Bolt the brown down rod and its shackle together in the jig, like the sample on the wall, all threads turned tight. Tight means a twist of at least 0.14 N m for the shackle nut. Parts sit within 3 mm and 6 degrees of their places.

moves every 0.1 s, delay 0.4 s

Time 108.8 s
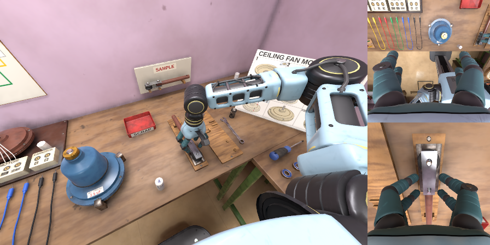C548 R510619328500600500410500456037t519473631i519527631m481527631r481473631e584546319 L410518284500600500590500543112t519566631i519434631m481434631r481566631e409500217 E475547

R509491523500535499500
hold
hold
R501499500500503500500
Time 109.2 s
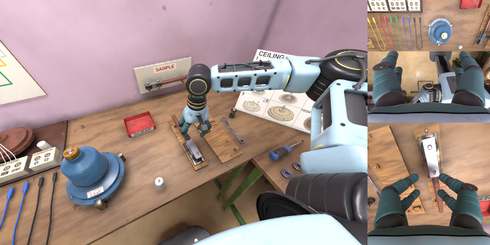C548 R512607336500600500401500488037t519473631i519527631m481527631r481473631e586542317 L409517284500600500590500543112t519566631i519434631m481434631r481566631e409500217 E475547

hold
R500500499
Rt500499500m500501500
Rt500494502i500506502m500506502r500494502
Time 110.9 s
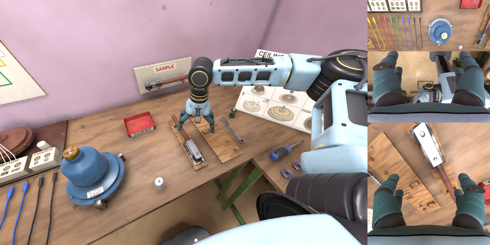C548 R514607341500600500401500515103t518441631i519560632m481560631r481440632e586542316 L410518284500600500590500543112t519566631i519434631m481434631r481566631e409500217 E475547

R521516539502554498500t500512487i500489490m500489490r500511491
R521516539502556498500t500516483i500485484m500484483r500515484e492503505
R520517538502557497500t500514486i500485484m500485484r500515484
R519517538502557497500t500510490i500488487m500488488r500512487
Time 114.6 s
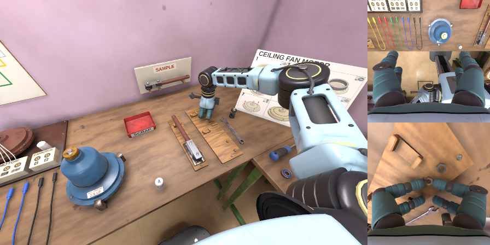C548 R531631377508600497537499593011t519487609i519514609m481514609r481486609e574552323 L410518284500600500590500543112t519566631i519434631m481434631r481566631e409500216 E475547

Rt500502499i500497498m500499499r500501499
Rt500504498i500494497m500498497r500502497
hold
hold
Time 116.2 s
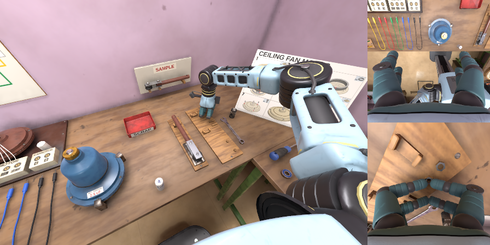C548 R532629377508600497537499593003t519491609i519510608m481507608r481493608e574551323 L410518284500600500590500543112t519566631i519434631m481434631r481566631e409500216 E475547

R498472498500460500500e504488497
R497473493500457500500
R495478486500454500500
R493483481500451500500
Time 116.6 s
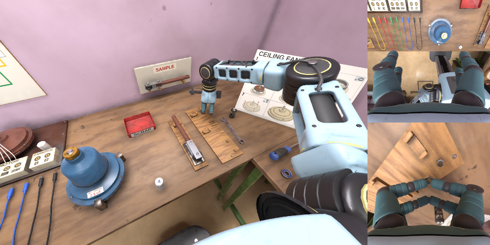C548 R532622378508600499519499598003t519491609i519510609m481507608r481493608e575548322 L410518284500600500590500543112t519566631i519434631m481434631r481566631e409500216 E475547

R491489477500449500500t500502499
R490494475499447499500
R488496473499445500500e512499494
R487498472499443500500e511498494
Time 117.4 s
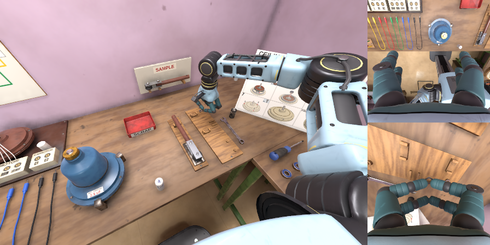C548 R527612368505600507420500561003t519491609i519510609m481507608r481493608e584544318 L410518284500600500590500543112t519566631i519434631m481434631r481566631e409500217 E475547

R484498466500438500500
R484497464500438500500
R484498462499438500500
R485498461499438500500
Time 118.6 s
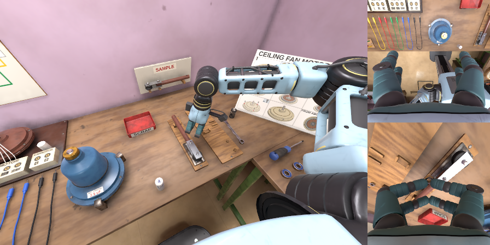C548 R513611335493600502475501403003t519491609i519510609m481507608r481493608e590545314 L410518284500600500590500543112t519566631i519434631m481434631r481566631e409500217 E475547

R498500467499449500500
R500501471499451500500e496500502
R501503476500453500500e496499502
R502505481500456500500e497499502
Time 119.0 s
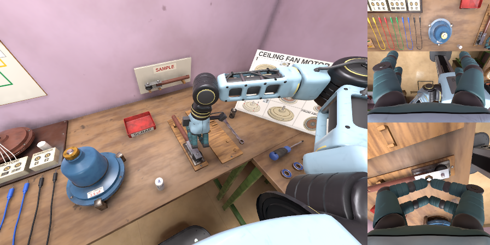C548 R512611324493600499527501404003t519491609i519510609m481507608r481493608e591545314 L410518284500600500590500543112t519566631i519434631m481434631r481566631e409500217 E475547

R504506486500459500500e499501501
R504506491499464500500
R504504495499475500500
hold
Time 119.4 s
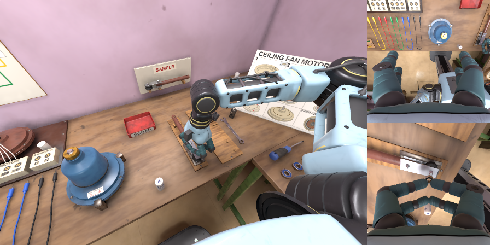C548 R512611315495600495572500430003t519491609i519510609m481507608r481493608e590546315 L409518284500600500590500543112t519566631i519434631m481434631r481566631e409500217 E475547

R501501498500494500500
hold
hold
hold
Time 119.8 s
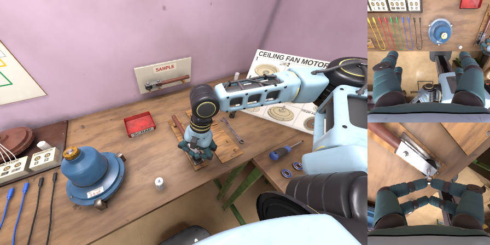C548 R513613313498600493592499461003t519491609i519510609m481507608r481493608e589546315 L409518284500600500590500543112t519566631i519434631m481434631r481566631e409500217 E475547

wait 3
R501505500500500501500
R501510500
R501513500499500501500
R500513500499500501500
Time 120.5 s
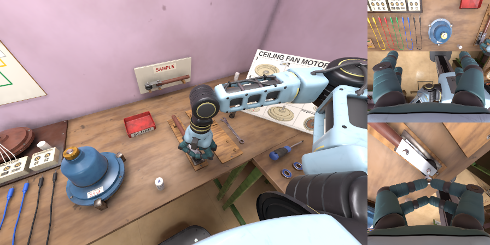C548 R513613312498600493593499463003t519491609i519510609m481507608r481493608e589546315 L409518284500600500590500543112t519566631i519434631m481434631r481566631e409500217 E475547

hold
R500505499
hold
hold
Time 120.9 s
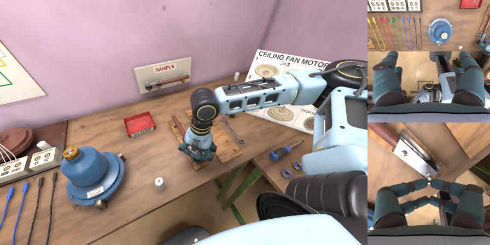C548 R513617313497600492593500463003t519491609i519510609m481507608r481493608e590547315 L409518284500600500590500543112t519566631i519434631m481434631r481566631e409500217 E475547

hold
hold
R500500499
R500501499
R500503499
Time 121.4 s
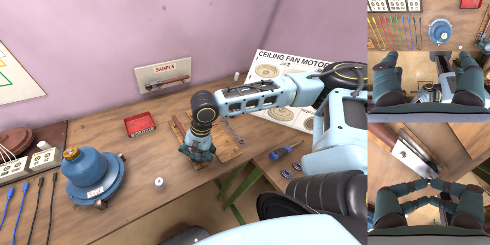C548 R513618313497600492593500463003t519491609i519510609m481507608r481493608e590548315 L409518284500600500590500543112t519566631i519434631m481434631r481566631e409500217 E475547

R500505499
R500507499
R500507499
R500506499
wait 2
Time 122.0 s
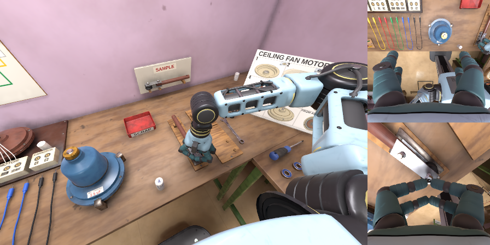C548 R513619313497600492593500463003t519491609i519510609m481507608r481493608e589548316 L409518284500600500590500543112t519566631i519434631m481434631r481566631e409500217 E475547

hold
hold
hold
hold
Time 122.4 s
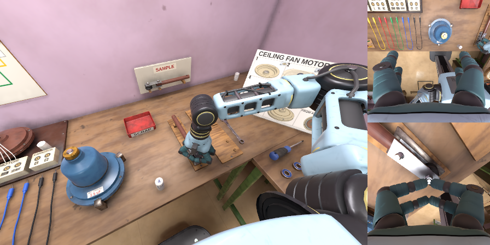C548 R513621313497600492593500463003t519491609i519510609m481507608r481493608e589549316 L409518284500600500590500543112t519566631i519434631m481434631r481566631e409500217 E475547

R501501500
hold
hold
R500500499
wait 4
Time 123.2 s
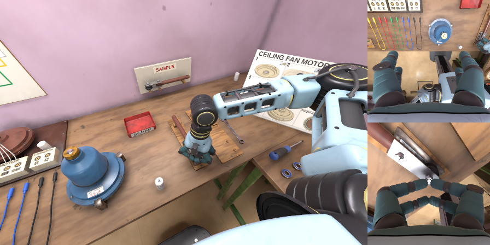C548 R513621313497600492593500463003t519491609i519510609m481507608r481493608e589549316 L409518284500600500590500543112t519566631i519434631m481434631r481566631e409500217 E475547

hold
R499500501500511500500
R497500502500524500500t500503497i500495497m500496497r500504497
R495500505500545500500t500506495i500490494m500492494r500508494
R493500507500562500500t500508494i500488492m500490492r500510492
R493500509499574500500t500508493i500487490m500489491r500511491e500499500
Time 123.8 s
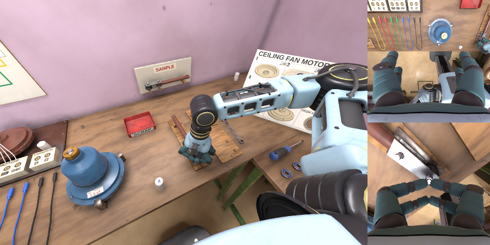C548 R513621313497600492593500463003t519491609i519510609m481507608r481493608e589549316 L409518284500600500590500543112t519566631i519434631m481434631r481566631e409500217 E475547

R495500511499580500500t500509492i500485488m500488490r500512490e499498500
R497500512500582500500t500510492e500497500
R500500513500583500500e499499500
R503500512500583500500
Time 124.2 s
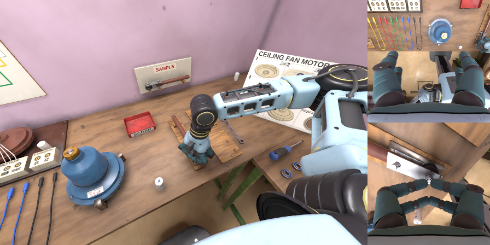C548 R511621314494600494573500432003t519491609i519510609m481505607r481495607e589550316 L409518284500600500590500543112t519566631i519434631m481434631r481566631e409500217 E475547

R506500511500583500500
R509500509500583499500e501500500
R511500508500583499500e501499500
R512500505500583499500e501499500
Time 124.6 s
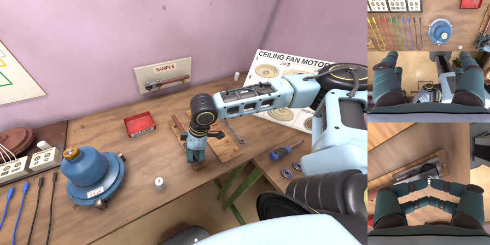C548 R510621318492600500496500400003t519491609i519510609m481505607r481495607e589549316 L409518284500600500590500543112t519566631i519434631m481434631r481566631e409500217 E475547

R513500502500583500500
R513500499500582500500
R513500497500582499500e501499500
R512500494500583499500
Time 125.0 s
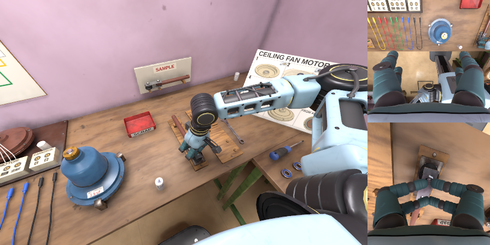C548 R512621322496600507414500449003t519491609i519510609m481505607r481495607e590549316 L410518284500600500590500543112t519566631i519434631m481434631r481566631e409500217 E475547

R511500492500583499500
R509500489500583499500
R507500488500583499500e498501501
R504500487500583499500e499500501
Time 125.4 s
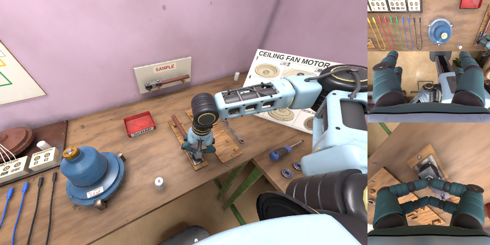C548 R516621322502600507406500533003t519491609i519510609m481505607r481495607e590549315 L409517284500600500590500543112t519566631i519434631m481434631r481566631e409500217 E475547

R501501486500583499500e497499502
R498501487500583499500e500501501
R496501488499581499500e499501501
R495501490499569499500
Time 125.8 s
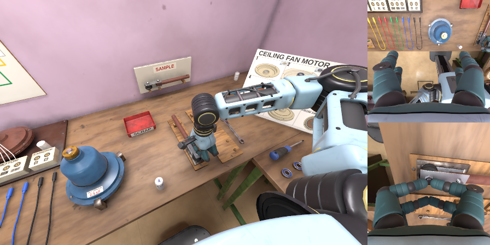C548 R519621319507600503456500590003t519491609i519510609m481505607r481495607e590550315 L409517284500600500590500543112t519566631i519434631m481434631r481566631e409500217 E475547

R495501493499555499500
R497501496500535500500
hold
R500501499
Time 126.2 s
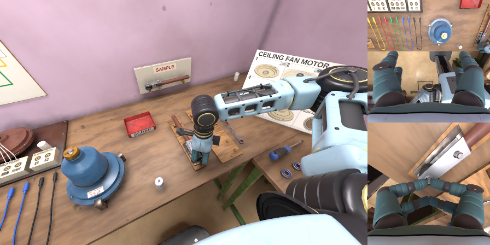C548 R519621315507600497541500591003t519491609i519510609m481505607r481495607e590550316 L409518284500600500590500543112t519566631i519434631m481434631r481566631e409500217 E475547

hold
hold
hold
R500500499500500500500
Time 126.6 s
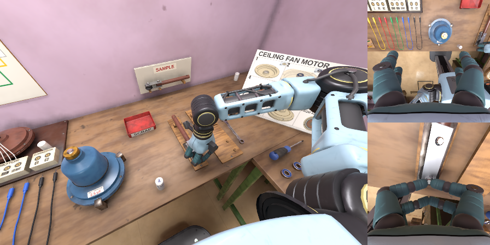C548 R518621313505600493578500562003t519491609i519510609m481505607r481495607e590551316 L409518284500600500590500543112t519566631i519434631m481434631r481566631e409500217 E475547

hold
hold
hold
hold
hold
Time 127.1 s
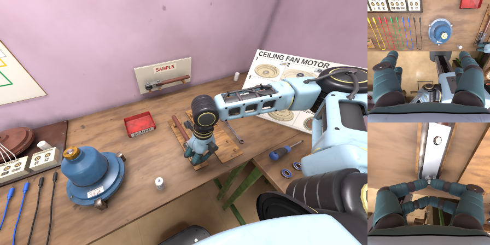C548 R518621313504600494580500560003t519491609i519510609m481505607r481495607e590551316 L409518284500600500590500543112t519566631i519434631m481434631r481566631e409500217 E475547

Rm500489490r500511490
Rm500490490r500510490
Rt500509492
Rt500505497i500492495m500497496r500503496
Rt500499500i500501500m500503500r500497500
Rt500497500i500503500m500506501r500494501
Rt500495500i500505500m500507501r500493501
Rt500493500i500507500m500511501r500490501
Ri500504500m500508501r500492501
hold
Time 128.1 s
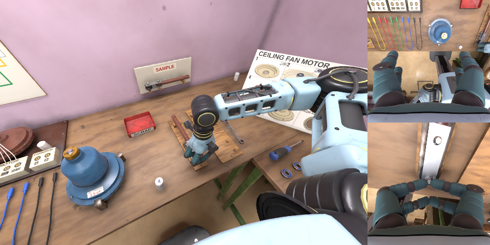C548 R518621313504600494580500560003t519491609i519510609m481506607r481494607e590551316 L409518284500600500590500543112t519566631i519434631m481434631r481566631e409500217 E475547

Rm500502501
R501499500500493500500
R503500502500482500500
R504500504500464500500
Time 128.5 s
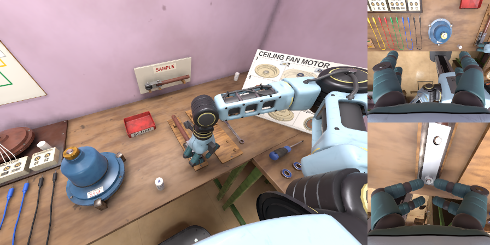C548 R518621313504600493580500560016t519484609i519516609m481516608r481484608e590551316 L409518284500600500590500543112t519566631i519434631m481434631r481566631e409500217 E475547

R506500507500445500500r500501500
R505500510500431500500m500499500e498498501
R504499512500423500500e498497501
R502499512500419500500e497496501
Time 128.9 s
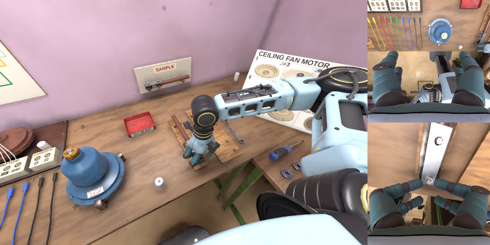C548 R518621314505600494573500568017t519483609i519516609m481518609r481482608e590551316 L409518284500600500590500543112t519566631i519434631m481434631r481566631e409500217 E475547

R499500512500418500500e499498501
R496500511501417500500e498498501
R494500511501417501500e498499500
R492500509501417501500e498499500
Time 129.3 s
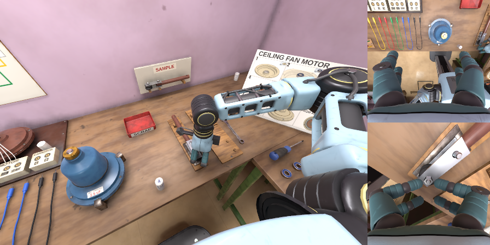C548 R519621316508600498522501597017t519483609i519516609m481517609r481483608e590551316 L409518284500600500590500543112t519566631i519434631m481434631r481566631e409500217 E475547

R490500507500418501500e499499500
R488500504501418500500e499499501
R487500501501418500500e499499501
R487499498501417501500e500499500
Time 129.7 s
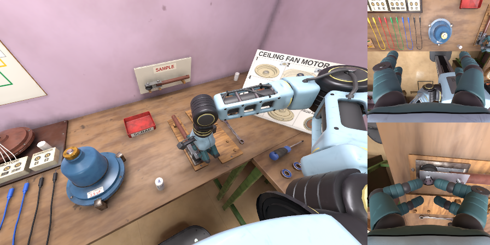C548 R518622321506600506431500572017t519483609i519516609m481517609r481483608e590550316 L409518284500600500590500543112t519566631i519434631m481434631r481566631e409500217 E475547

R488499495500417501500e499500500
R489499493500417501500
R490499490501418501500
R493499488501418501500e499500500
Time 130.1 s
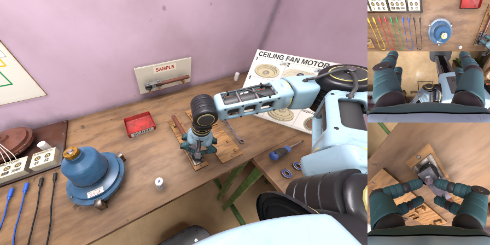C548 R515622322500600508400500504017t519483609i519516609m481517609r481483608e589550316 L409518284500600500590500543112t519566631i519434631m481434631r481566631e409500217 E475547

R495500487501418501500e500499500
R498500486500417501500e500499500
R501500486500417501500e500500500
R504500487500417501500e500500500
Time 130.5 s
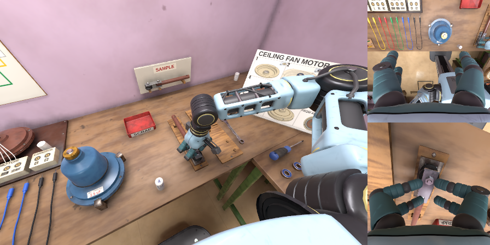C548 R511622321493600505434499425017t519483609i519516609m481517609r481483608e589550316 L410518284500600500590500543112t519566631i519434631m481434631r481566631e409500217 E475547

R506500488500418501500e499500501
R507500490500426501500e498500501
R507500492500439501500
R506500494500458500500
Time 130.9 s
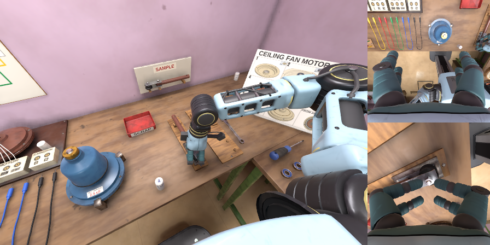C548 R510621316491600497526500403017t519483609i519516609m481517609r481483608e590549316 L409517284500600500590500543112t519566631i519434631m481434631r481566631e409500217 E475547

R504500497501476500500
hold
hold
R500499499500499500500
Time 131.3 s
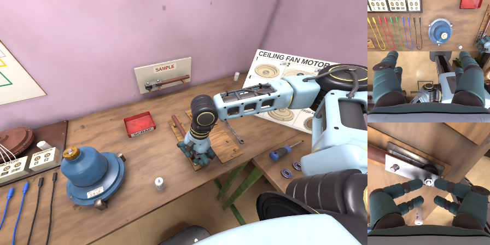C548 R512622313495600492582500443017t519483609i519516609m481517609r481483608e589549316 L410518284500600500590500543112t519566631i519434631m481434631r481566631e409500217 E475547

hold
hold
Rt500501500i500499500m500499500
Rt500505500i500495500m500495500r500504500
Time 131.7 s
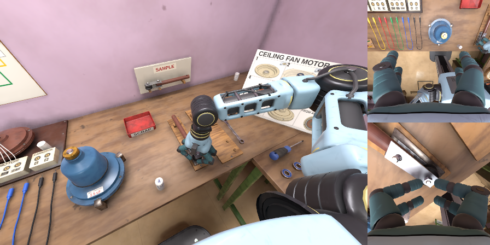C548 R513622313496600492592500461017t519483609i519516609m481517609r481483608e589550316 L409518284500600500590500543112t519566631i519434631m481434631r481566631e409500217 E475547

hold
Rt500505500i500495500m500495500r500504500
Rt500505500i500495500m500495500r500504500
Rt500499500i500497500m500495500r500504500
Rt500499500i500501500m500495501r500504501
Rm500495501r500504501
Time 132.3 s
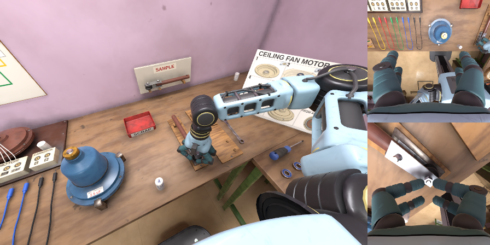C548 R513622313496600491592500461009t519487609i519512609m481513609r481486608e589550316 L409518284500600500590500543112t519566631i519434631m481434631r481566631e409500217 E475547

Rm500496500r500504500
Rr500505500
Rt500503498i500496497m500496496r500503497
Ri500495497r500503497
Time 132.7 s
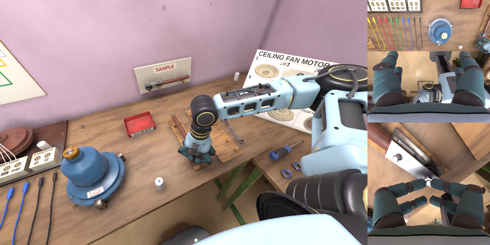C548 R513622313496600492592500461007t519488609i519511609m481508609r481490609e589550316 L409518284500600500590500543112t519566631i519434631m481434631r481566631e409500217 E475547

Ri500495498
R500500500500506500500
R498501501500517500500t500502499m500496497r500504497
R495501503500536500500i500496498m500495497
R493501505500555500500t500503499r500505497e498499501
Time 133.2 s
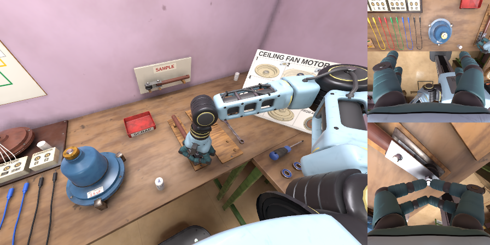C548 R513622313496600492592500461004t519490608i519510607m481505608r481493608e589550316 L409518284500600500590500543112t519566631i519434631m481434631r481566631e409500217 E475547

R493501508500570500500t500503498i500495497m500494496r500505496e500499500
R494501510500578500500t500504498i500494496r500506496e500499500
R496501512500581500500i500493495m500493495r500507495
R499501513499582500500
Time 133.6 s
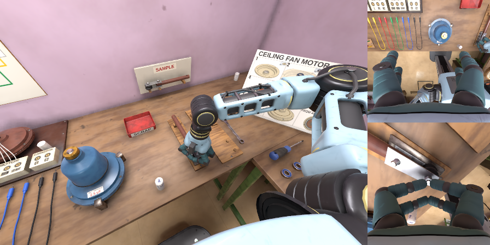C548 R512622313495600493582500443003t519490608i519509608m481505608r481493608e589550316 L409518284500600500590500543112t519566631i519434631m481434631r481566631e409500217 E475547

R502501513500583500500t500505497i500492495m500492494r500508495e501500500
R504501512500583500500e498499501
R507501511500583500500t500506496i500491493m500491493r500509493e500498500
R509501509500583500500e500499500
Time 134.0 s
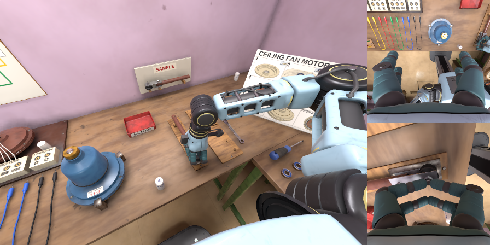C548 R510621317491600500505500400003t519490608i519510608m481504608r481493608e589549316 L409517284500600500590500543112t519566631i519434631m481434631r481566631e409500217 E475547

R511501507500583500500i500489492m500490492r500510492e501501500
R513501505500584500500e500501500
R514501502500584499500t500507495i500488492m500489491r500511492e499500501
R514501499501583499500
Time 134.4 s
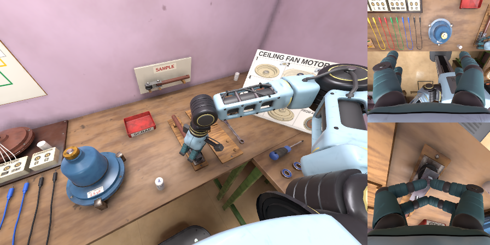C548 R512621321494600506426500433003t519490608i519509608m481504608r481494608e589549316 L409517284500600500590500543112t519566631i519434631m481434631r481566631e409500217 E475547

R513501496501583499500t500508494i500487490m500488490r500512490
R512501493501583499500
R511501490500583499500t500509494m500487489e501502500
R509501489500583499500t500509493i500486489r500513489e501501500
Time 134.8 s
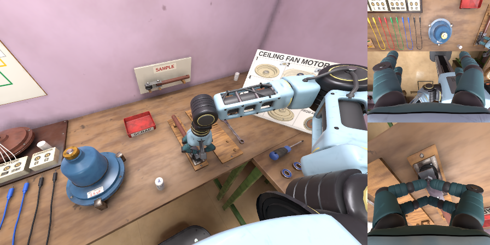C548 R515622322500600508400500504003t519490608i519509608m481504608r481494608e589549316 L410518284500600500590500543112t519566631i519434631m481434631r481566631e409500217 E475547

R506501487500583499500
R503501486500583499500
R500501486500583499500e499501501
R497501486500583499500e500500501
